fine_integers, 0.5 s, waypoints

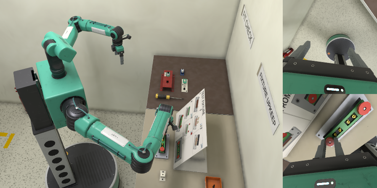R 543 -320 65, -1 0 -100, -92 -38 1, 23. L 484 291 228, 0 0 -100, 0 -100 0, 110. Base. Camera 41 -1209 1437, 26 65 -71, 92 -39 -2
54278,-32030,6476,26088,-17481,-115,2336,48409,29101,22829,-31414,-7,30,11000,0,0,0

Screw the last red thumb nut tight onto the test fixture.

54294,-31966,6414,11358,-29237,-131,1311,48458,29121,22805,-31417,-9,24,11000,1,1,11
